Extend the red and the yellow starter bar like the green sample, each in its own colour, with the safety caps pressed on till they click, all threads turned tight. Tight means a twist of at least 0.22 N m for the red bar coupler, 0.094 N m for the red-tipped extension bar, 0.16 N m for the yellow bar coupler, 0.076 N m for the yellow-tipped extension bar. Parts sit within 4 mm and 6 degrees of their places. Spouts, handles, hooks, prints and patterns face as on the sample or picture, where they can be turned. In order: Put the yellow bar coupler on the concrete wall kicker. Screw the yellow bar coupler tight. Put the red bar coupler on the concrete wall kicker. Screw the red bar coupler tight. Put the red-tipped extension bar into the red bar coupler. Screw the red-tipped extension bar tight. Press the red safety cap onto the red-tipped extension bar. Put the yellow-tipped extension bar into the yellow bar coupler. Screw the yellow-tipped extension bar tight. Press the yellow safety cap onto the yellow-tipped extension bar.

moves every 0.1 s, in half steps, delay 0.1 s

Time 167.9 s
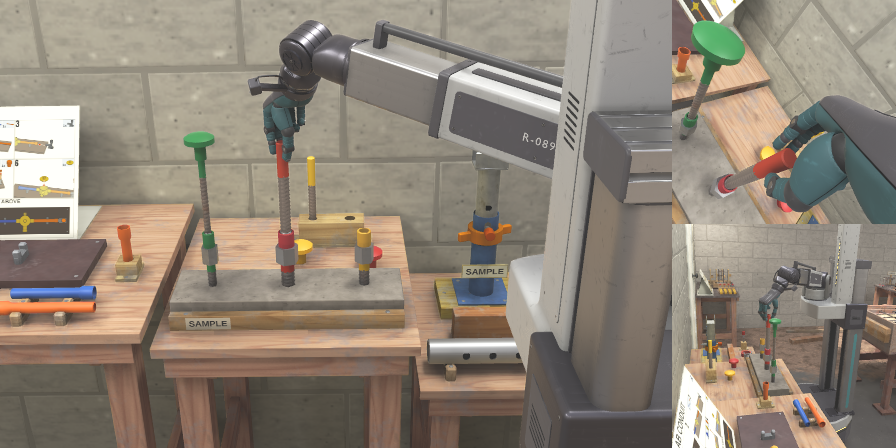C525 R470619583501600500451501587028t514526622i524568623m506568622r491530575l483531566e506573547

R503498503497392503500t500506499i500496500m500496500l500501504
R501498504499398504500t500506499i500496500
R501498503499410504500t500504500i500496500m500496501
R501498503t500503499i500499500m500499500r500499499
R501498503497516501500t501514495i499494498m500495497r500499496l501500498
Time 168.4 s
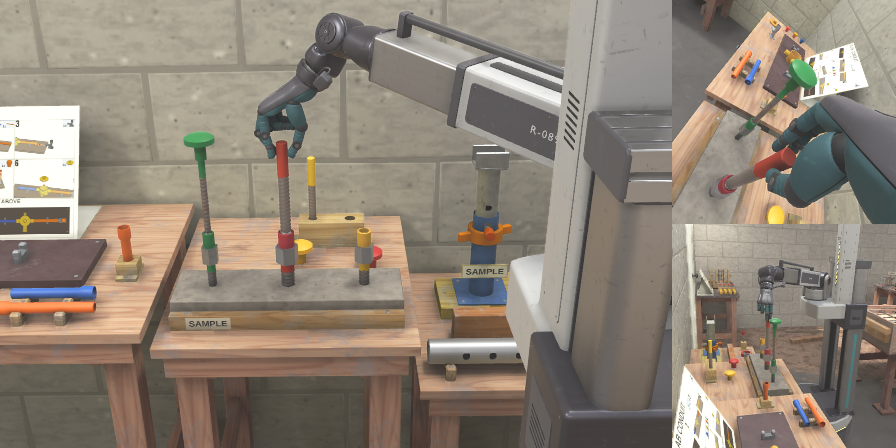C525 R470619583501600501401500514019t515531622i524564623m506564623r491532579l482532570e515573565

R503500503498568499500t503524489i498489497m499490495l501499496
R502500501500594500500t502522491i498491497m500492496r500499496l502499496
R499498502500604500500t503521491i498490497m500493497r500499496l502499496
R499498502502608501500t503522490i498488496m500493497r500499496l502500496
R499498504503610499500t503523490i499487497m499491497r500499496l501499496
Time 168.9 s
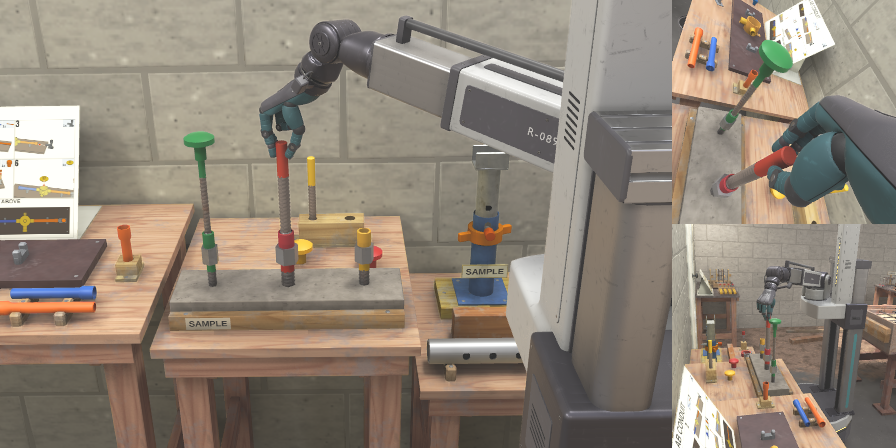C525 R470619583500600499422501563013t515534621i523562622m506561621r492530574l483531565e512573554

R499498504503610499500t503522491i499488497m499492497r500499496l501499496
R501498504503608499500t503521491i499489497r500499496l500499497
R501498504503608499500t503518493i498491498m500495498r500499496
R501498504503610499500t502515495i498494499m501497499r500499496l500501498
R501498504501610498500t502513496m501498500r500499496
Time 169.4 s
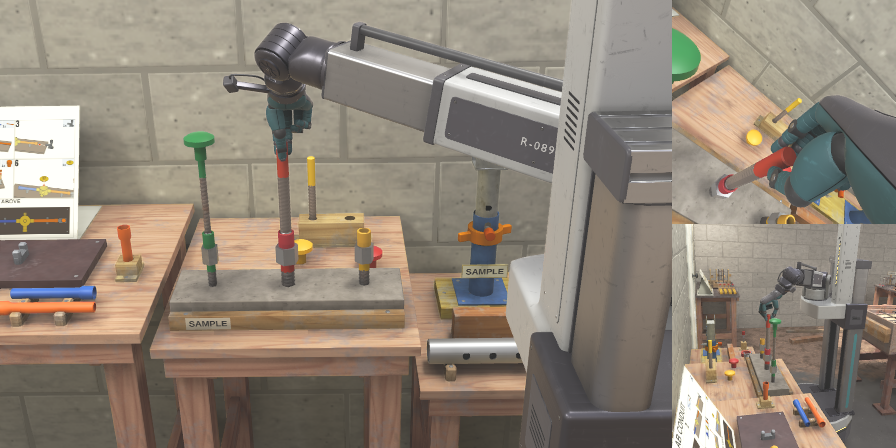C525 R470619583499600500519500598013t515533621i524562623m505561621r492529569l484530559e487573543

R501498504501602498500t501507498i500497499m500499499r500500499
R501498504501590498500t500501500i501500500m499499500r500501502l500499501
Rt501500499i501501500m499500499l500499501
R503498503499486497500i500501500
R503498503498434499500t501500499i500502500m500501499l500500501
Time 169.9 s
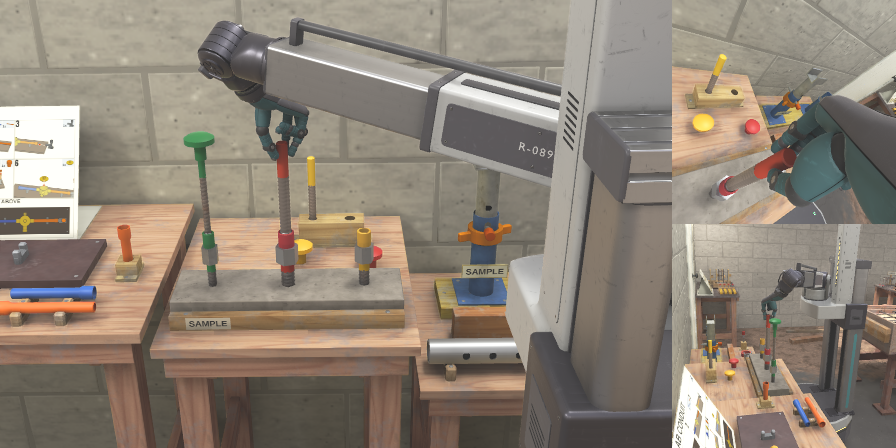C525 R470619584499600500576500566016t513531622i524562623m505562622r492529569l483530559e474572549

R503498503498406499500t501500500i500502500
R503500503499396502500t500497500i500504500m500505501
R503500503499394502500t500497500i500502500m500503501
R502498501499392502500t499497499m500501500
R502498501499392502500t500498500i500501500r500500502l500500502
